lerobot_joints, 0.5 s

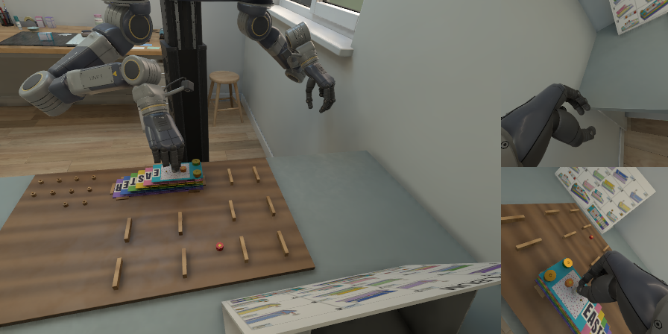R joints 66 60 -87 120 40 -79 40, 452 -202 884, 0 -1 -100, 99 12 0, 0, tips 15 41 125, 16 54 126, 6 44 74, -10 40 66, -22 39 60. L joints 85 53 -76 136 34 -97 46, 391 308 945, 10 3 -99, -94 -34 -11, 30, tips 15 -24 125, 24 -69 125, 6 -69 126, -10 -40 66, -21 -39 60. Torso joints 526. Base. Camera 1000 -305 1311, -67 41 -62, 47 88 8
{"right_j1.pos": 66.3, "right_j2.pos": 59.8, "right_j3.pos": -86.7, "right_j4.pos": 119.9, "right_j5.pos": 40.0, "right_j6.pos": -79.0, "right_j7.pos": 40.5, "right_grip.pos": 0, "right_thumb_x.pos": 14.5, "right_thumb_y.pos": 40.7, "right_thumb_z.pos": 124.9, "right_index_x.pos": 16.2, "right_index_y.pos": 53.7, "right_index_z.pos": 126.2, "right_middle_x.pos": 6.0, "right_middle_y.pos": 43.5, "right_middle_z.pos": 74.4, "right_ring_x.pos": -10.2, "right_ring_y.pos": 39.9, "right_ring_z.pos": 66.1, "right_little_x.pos": -21.5, "right_little_y.pos": 39.2, "right_little_z.pos": 59.6, "left_j1.pos": 85.0, "left_j2.pos": 53.0, "left_j3.pos": -75.7, "left_j4.pos": 135.8, "left_j5.pos": 33.8, "left_j6.pos": -97.1, "left_j7.pos": 46.0, "left_grip.pos": 31, "left_thumb_x.pos": 15.2, "left_thumb_y.pos": -23.9, "left_thumb_z.pos": 124.6, "left_index_x.pos": 23.6, "left_index_y.pos": -69.3, "left_index_z.pos": 125.3, "left_middle_x.pos": 6.0, "left_middle_y.pos": -68.8, "left_middle_z.pos": 125.7, "left_ring_x.pos": -9.7, "left_ring_y.pos": -40.2, "left_ring_z.pos": 66.1, "left_little_x.pos": -21.5, "left_little_y.pos": -39.3, "left_little_z.pos": 59.7, "t1.pos": 526.5, "forward.pos": 0.0, "left.pos": 0.0, "turn_left.pos": 0.0}

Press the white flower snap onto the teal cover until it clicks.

{"right_j1.pos": 67.0, "right_j2.pos": 58.5, "right_j3.pos": -88.5, "right_j4.pos": 119.1, "right_j5.pos": 38.4, "right_j6.pos": -77.5, "right_j7.pos": 40.0, "right_grip.pos": 0, "right_thumb_x.pos": 15.0, "right_thumb_y.pos": 43.0, "right_thumb_z.pos": 124.0, "right_index_x.pos": 16.5, "right_index_y.pos": 50.4, "right_index_z.pos": 125.2, "right_middle_x.pos": 6.0, "right_middle_y.pos": 43.5, "right_middle_z.pos": 71.4, "right_ring_x.pos": -10.2, "right_ring_y.pos": 40.4, "right_ring_z.pos": 63.6, "right_little_x.pos": -21.0, "right_little_y.pos": 39.2, "right_little_z.pos": 57.1, "left_j1.pos": 84.6, "left_j2.pos": 53.1, "left_j3.pos": -75.7, "left_j4.pos": 135.5, "left_j5.pos": 33.7, "left_j6.pos": -97.2, "left_j7.pos": 46.2, "left_grip.pos": 31, "left_thumb_x.pos": 15.1, "left_thumb_y.pos": -24.1, "left_thumb_z.pos": 124.5, "left_index_x.pos": 23.6, "left_index_y.pos": -69.0, "left_index_z.pos": 125.0, "left_middle_x.pos": 5.9, "left_middle_y.pos": -68.5, "left_middle_z.pos": 125.7, "left_ring_x.pos": -9.7, "left_ring_y.pos": -40.3, "left_ring_z.pos": 65.6, "left_little_x.pos": -21.3, "left_little_y.pos": -39.0, "left_little_z.pos": 59.6, "t1.pos": 526.3, "forward.pos": 0.0, "left.pos": 0.1, "turn_left.pos": 0.0}
